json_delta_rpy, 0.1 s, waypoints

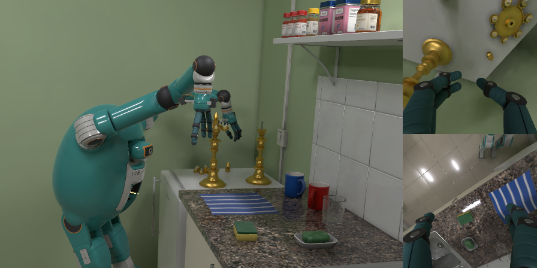R 510 -321 367, 0 0 -100, 0 100 0, 126, tips 0 -75 146, 12 74 147, -12 74 147. L 419 592 214, 21 28 -94, -80 60 0, 26, tips 0 20 143, 12 -23 145, -12 -23 145. Base. Camera 944 -1782 633, -28 95 -17, 96 29 4

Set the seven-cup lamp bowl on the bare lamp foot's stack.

{"right": {"position": {"x": 0.0, "y": -0.2, "z": -0.1}}, "left": {"position": {"x": -43.4, "y": 9.5, "z": -55.2}, "rotation": {"roll": -0.3, "pitch": 0.2, "yaw": 0.0}, "grip": 0.28, "thumb": {"thumb_x": 0.0, "thumb_y": 6.4, "thumb_z": 2.0}, "index": {"index_x": 0.0, "index_y": -3.4, "index_z": 1.2}, "middle": {"middle_x": 0.0, "middle_y": -2.7, "middle_z": 1.3}}, "base": {"forward": -0.4, "left": 0.3, "turn_left": 0.0}}
